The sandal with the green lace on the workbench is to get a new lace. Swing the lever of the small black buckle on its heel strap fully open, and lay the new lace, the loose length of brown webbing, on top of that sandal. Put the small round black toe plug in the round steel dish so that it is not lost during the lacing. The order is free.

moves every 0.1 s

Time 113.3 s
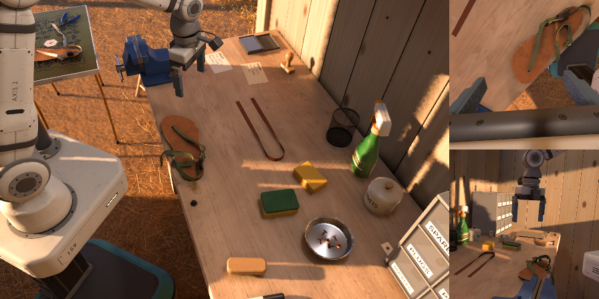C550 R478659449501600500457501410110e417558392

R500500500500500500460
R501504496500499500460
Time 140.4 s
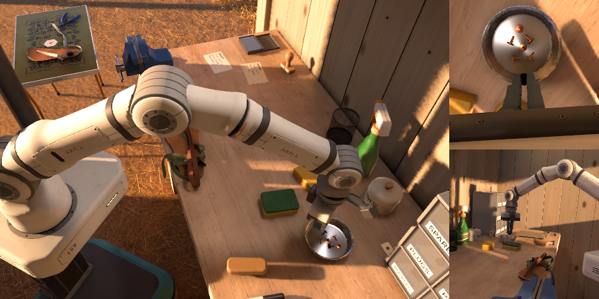C550 R560699359500600500444500417007e476600362

R500519500
R500516500
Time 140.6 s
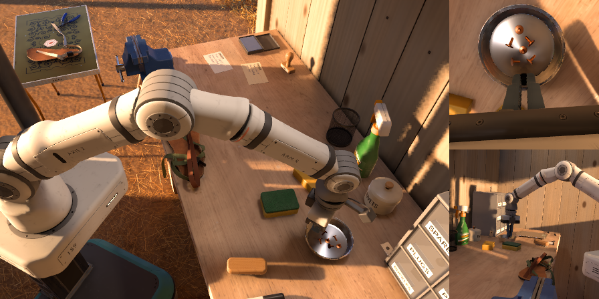C550 R560703359500600500444501417007e477602362

R500515500
R500513500
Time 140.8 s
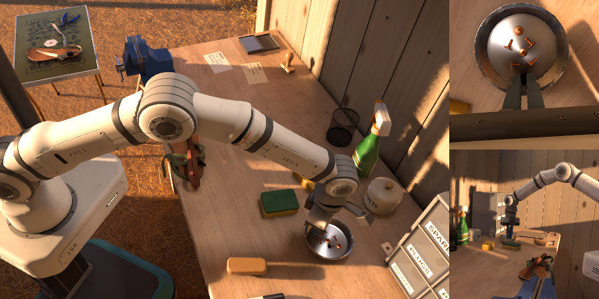C550 R560706359500600500444500417007e478603362

R500511500
R500507500
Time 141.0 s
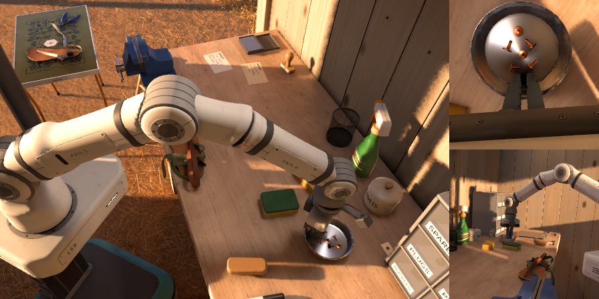C550 R560708359500600500444501417007e478605362

hold
hold
R500500500500499500506
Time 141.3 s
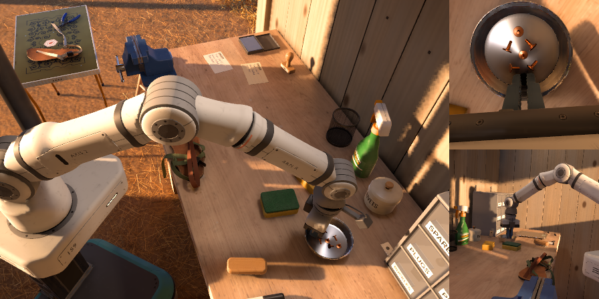C550 R560708359500600500444501417007e478605362

hold
hold
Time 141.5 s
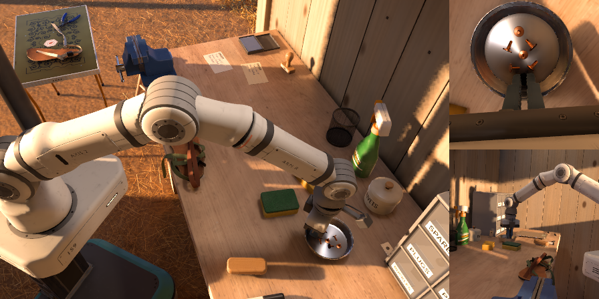C550 R560708359500600500444501417012e478605362

hold
R500498500
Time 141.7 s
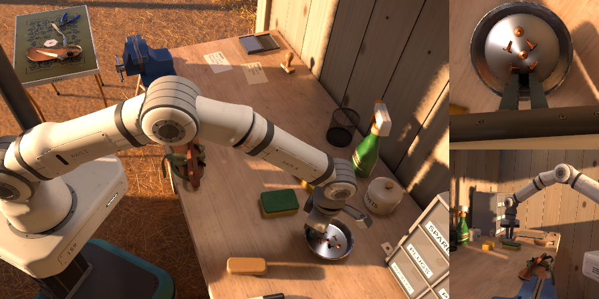C550 R560708359500600500444501417013e479605362

R499489500
R500478501
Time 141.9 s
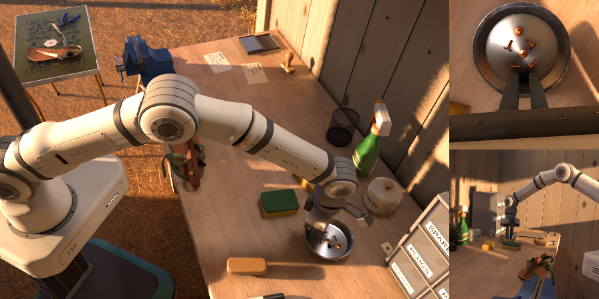C550 R560705359500600500444501417013e478604362

R500465501
R499456500499500500537
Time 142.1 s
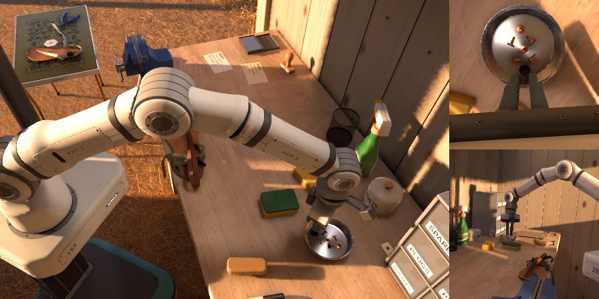C550 R560697360501600500444501417013e476601362

R495451500
R490451500
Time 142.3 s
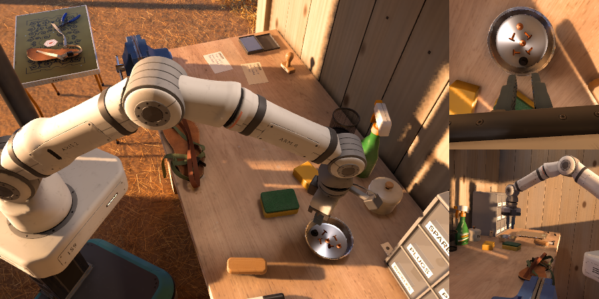C550 R559687360501600500444500417025e473596363

R484453501
R478455501
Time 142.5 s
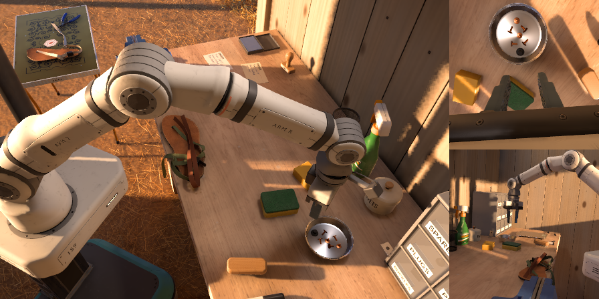C550 R555677360501600500444500417043e469589363

R474459501
R473464501
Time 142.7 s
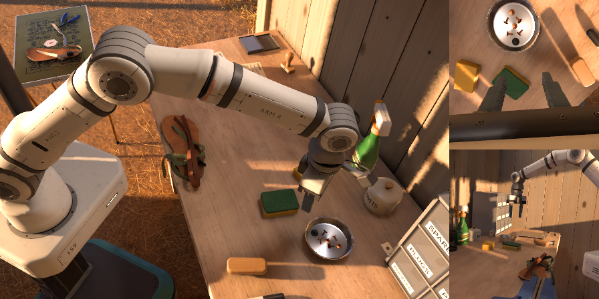C550 R550669360501600500444500417050e463582363

R478472501
R484480501
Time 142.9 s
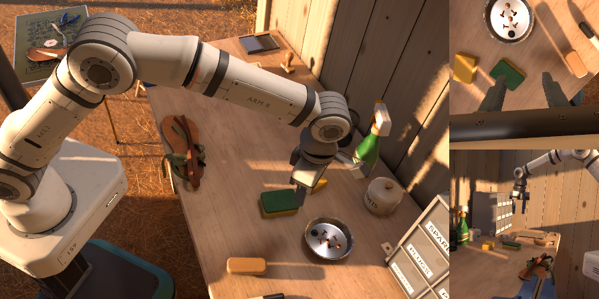C550 R545663360501600500444500417050e457577363

R492490501
R497497500
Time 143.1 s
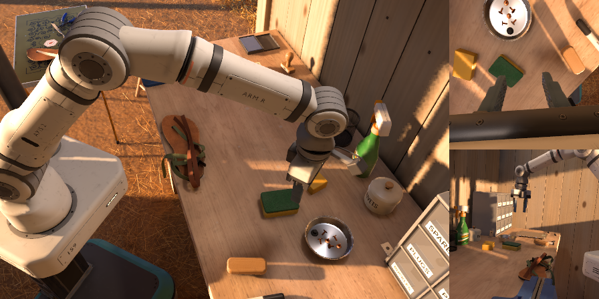C550 R544662360501600500444500417050e455575364

hold
hold
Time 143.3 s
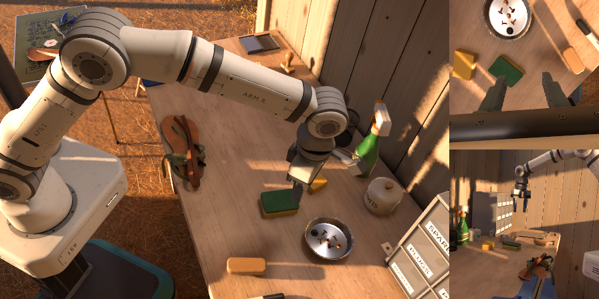C550 R544662360500600500444500417050e455575364

hold
hold
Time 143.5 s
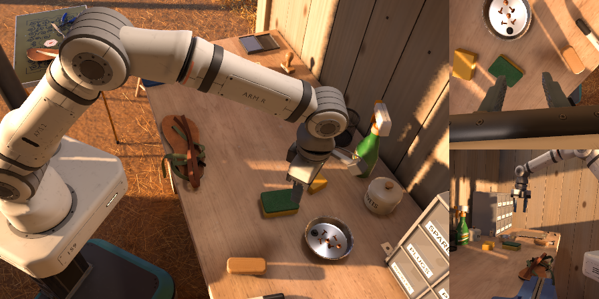C550 R544662360500600500444500417050e455575364

hold
hold
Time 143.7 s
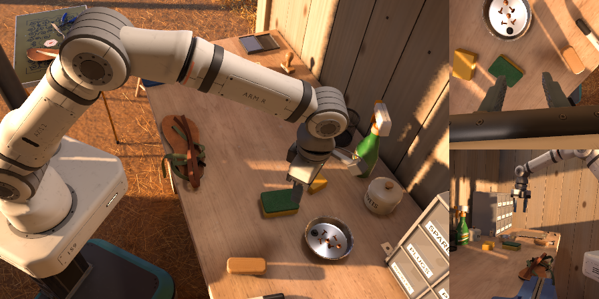C550 R544662360500600500444500417050e455575364

hold
hold
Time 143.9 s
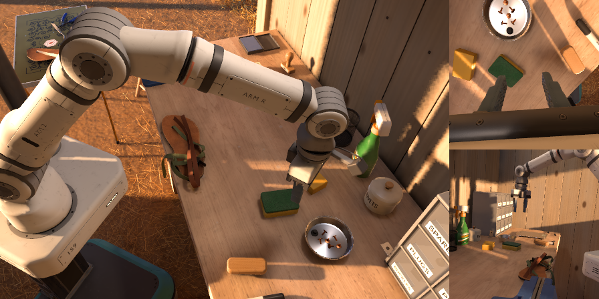C550 R544662360500600500444500417050e455575364

done
